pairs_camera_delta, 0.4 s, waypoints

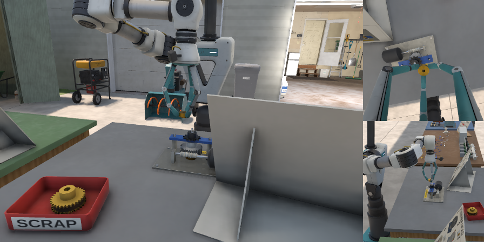R 7 -26 688, -3 95 31, -56 -27 78, 27, tips 0 -19 199, 17 10 199, -17 10 199. Base. Camera 340, 3 -95 -31

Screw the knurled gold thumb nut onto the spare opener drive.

position x=+28 y=+28 z=-6 rotation rx=+0.2 ry=-22.6 rz=-7.9 grip=-15 thumb thumb_x=+0 thumb_y=+8 thumb_z=-2 index index_x=-10 index_y=-6 index_z=-3 middle middle_x=+9 middle_y=-5 middle_z=-3 | base forward=+1 left=+0 turn_left=+0.0
